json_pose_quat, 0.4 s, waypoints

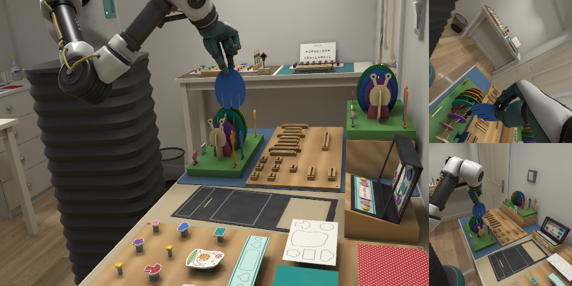R 461 -251 237, 27 3 -96, 14 99 7, 0, tips 15 41 124, 24 53 125, 5 53 125, -10 43 56, -22 42 51. Base. Camera 605 -1265 383, -18 93 -31, 98 16 -9
{"arm": {"position": [0.461, -0.251, 0.237], "rotation": [0.133, 0.072, 0.988, 0.024], "gripper": 0.000, "thumb": [0.015, 0.041, 0.124], "index": [0.024, 0.053, 0.125], "middle": [0.005, 0.053, 0.125], "ring": [-0.010, 0.043, 0.056], "little": [-0.022, 0.042, 0.051]}, "base": [0.000, 0.000, 0.000]}

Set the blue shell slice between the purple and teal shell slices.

{"arm": {"position": [0.439, -0.248, 0.223], "rotation": [0.128, 0.068, 0.989, 0.028], "thumb": [0.017, 0.058, 0.117], "index": [0.022, 0.044, 0.122], "middle": [0.006, 0.047, 0.121], "ring": [-0.011, 0.043, 0.056]}}
